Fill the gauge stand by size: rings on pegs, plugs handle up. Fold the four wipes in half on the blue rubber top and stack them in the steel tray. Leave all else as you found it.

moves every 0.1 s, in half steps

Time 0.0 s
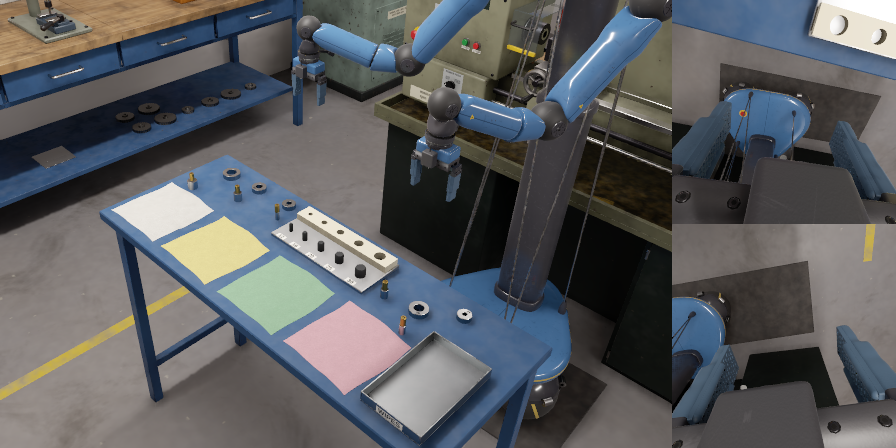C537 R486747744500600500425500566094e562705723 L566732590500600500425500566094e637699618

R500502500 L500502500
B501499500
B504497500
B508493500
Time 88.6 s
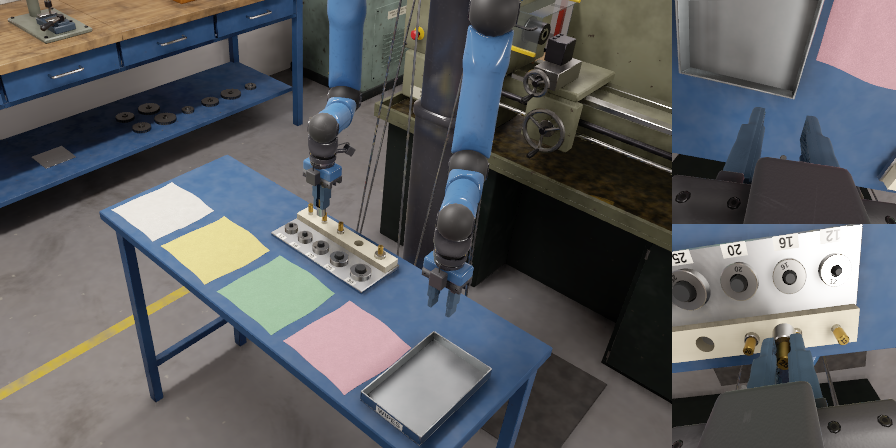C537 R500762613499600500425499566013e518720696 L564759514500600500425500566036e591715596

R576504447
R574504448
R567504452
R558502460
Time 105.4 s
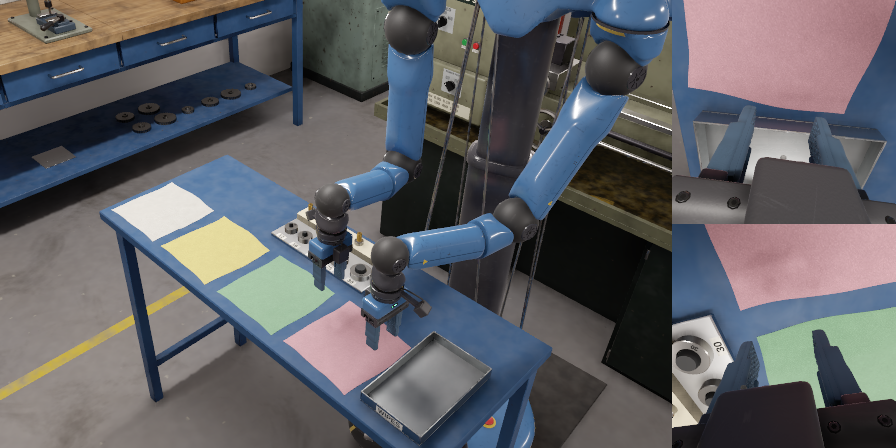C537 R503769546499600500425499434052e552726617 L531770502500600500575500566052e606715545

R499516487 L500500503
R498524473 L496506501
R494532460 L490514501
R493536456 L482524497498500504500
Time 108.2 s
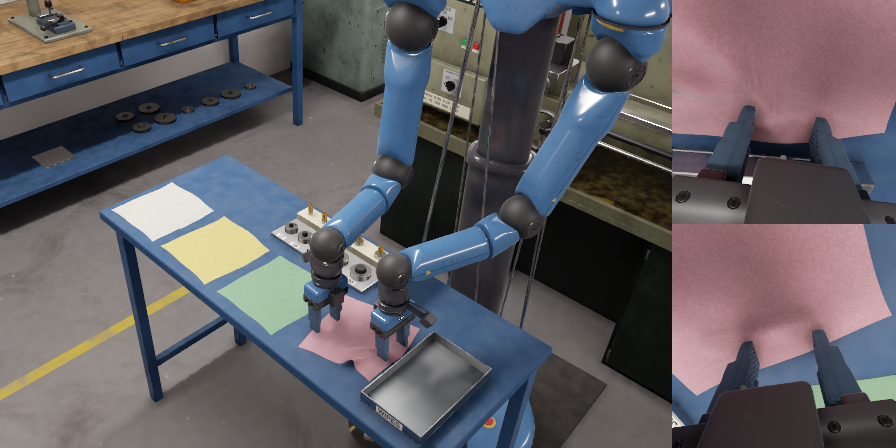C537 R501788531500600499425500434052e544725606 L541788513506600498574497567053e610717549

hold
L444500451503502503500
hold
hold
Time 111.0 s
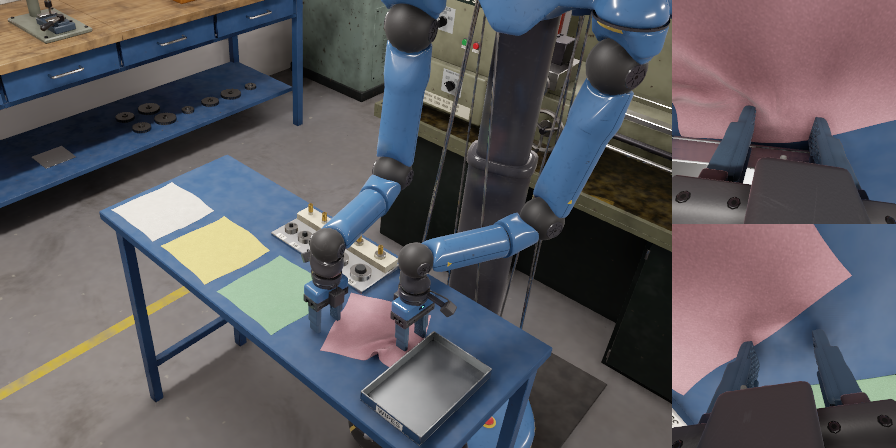C537 R501788531500600500425500434052e545725606 L550788518505600496574499568052e625723557

hold
hold
L501504504
hold
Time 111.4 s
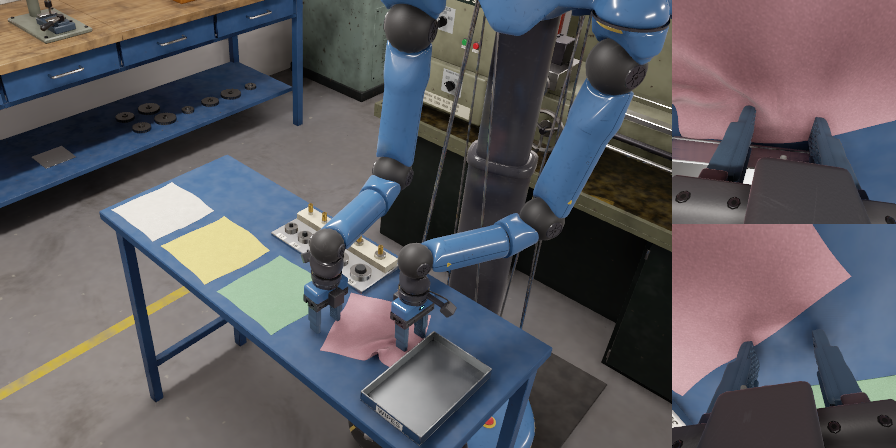C537 R501788531500600500425500434052e545725606 L550789518505600496574499568052e625723557

L501500504
L501492504
L501484504
L501480504
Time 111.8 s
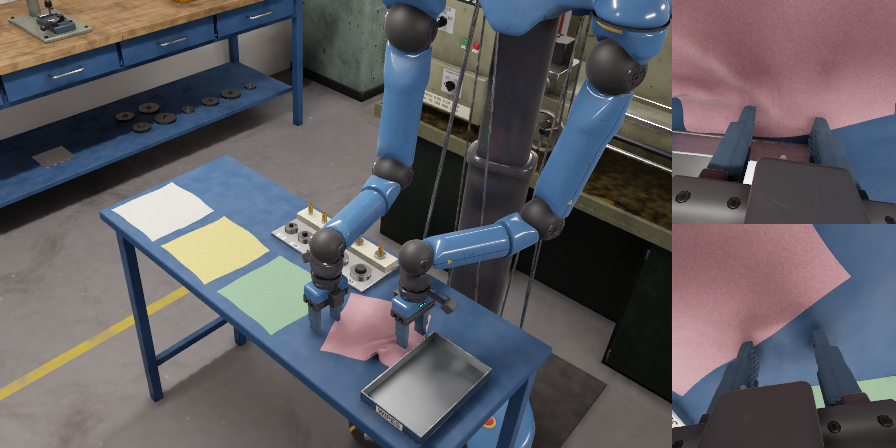C537 R501788530500600500425500434052e545725606 L550786518505600496574499568052e625723557

L500476506501500502500
L497468505503500503500
L497464508504500505500
L497466508504500505500
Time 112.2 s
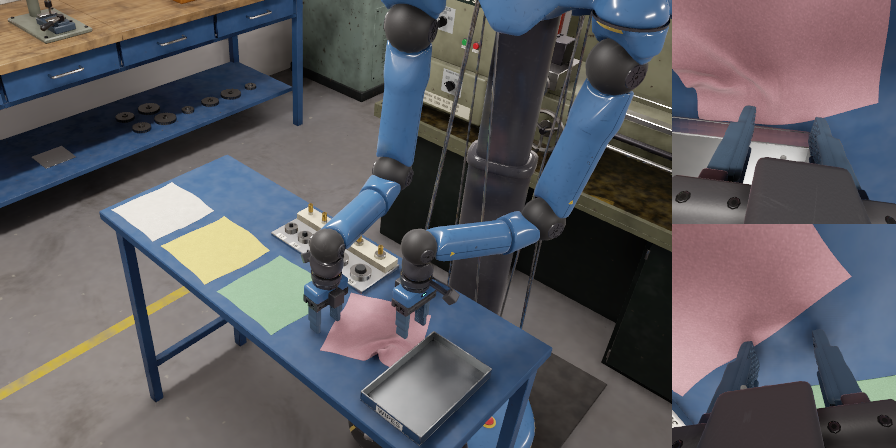C537 R501788531500600500425500434052e545725606 L549778518502600498574500568052e625723557

L498472507503500503500
L498480507503502503500
L500490506
hold
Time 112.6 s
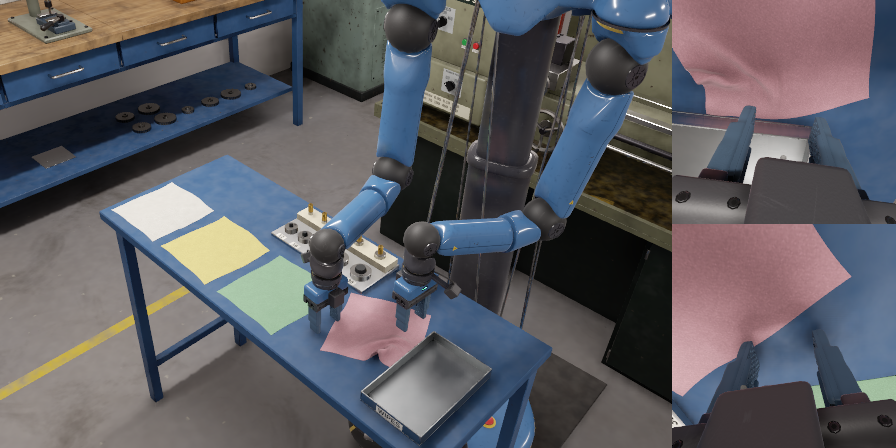C537 R501788531500600500425500434052e545725606 L549774519500600500574500567052e626723557

L500502503
hold
hold
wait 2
L499504508
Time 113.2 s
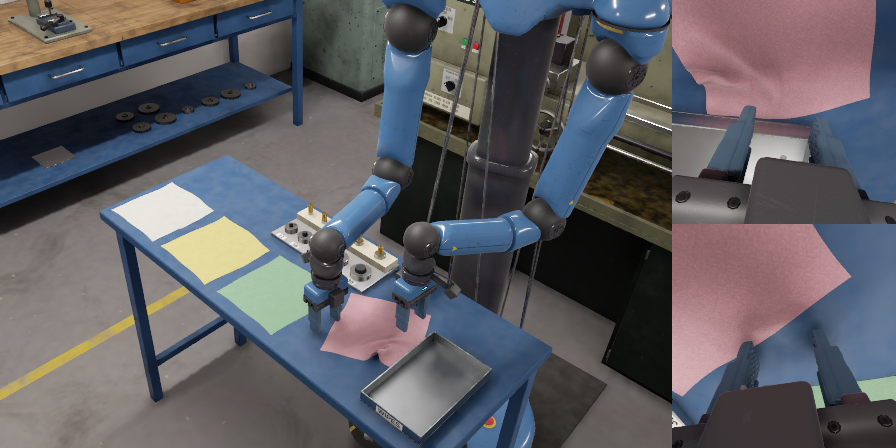C537 R501788531500600500425500434052e545725606 L549774519500600500574500567052e625723557

hold
hold
hold
R503496503 L501506504500492500500
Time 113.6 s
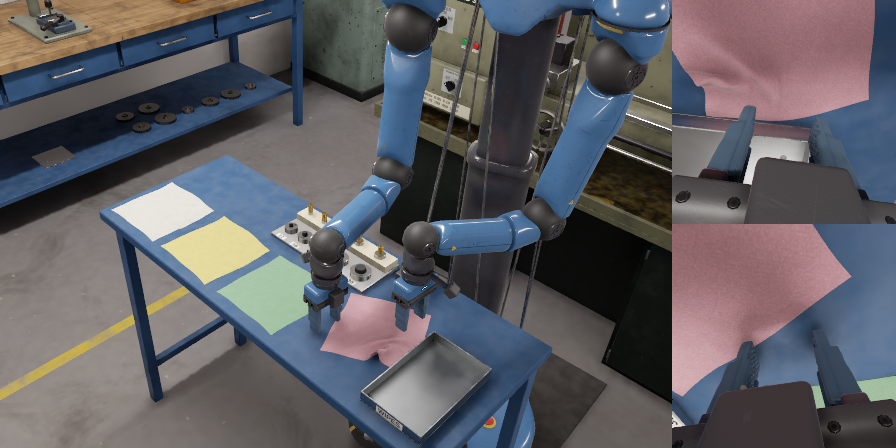C537 R501788531500600500425500434052e545725606 L549774519500600500574500568052e625723557

R503486503 L501512504500486500500
R504478505 L500516503500480500500
R507476505500498500500 L500518503500472500500
R514484504500488500500 L498518501500470500500
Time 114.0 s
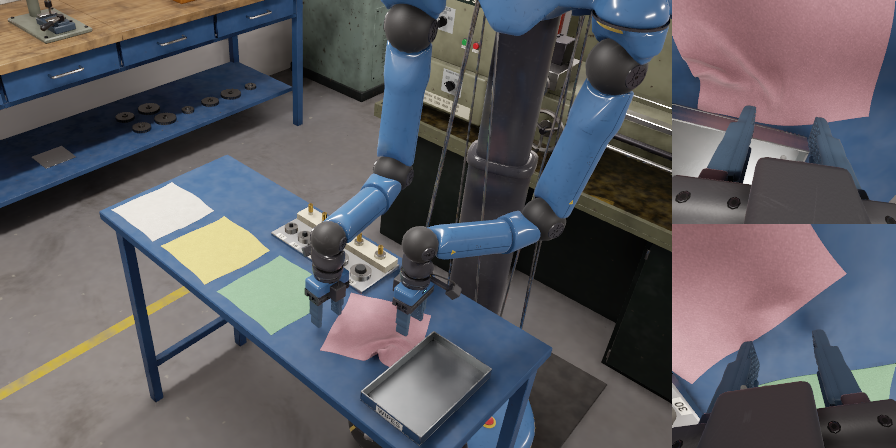C537 R502783531500600500426500432052e545725607 L548777519500600500560500580052e625723557

R520492504500478500500 L500518503500470500500
R524500506500472500500 L500518503500470500500
R528504508500472500500 L500520503499472498500
R528504508500472500500 L500518503499478498500
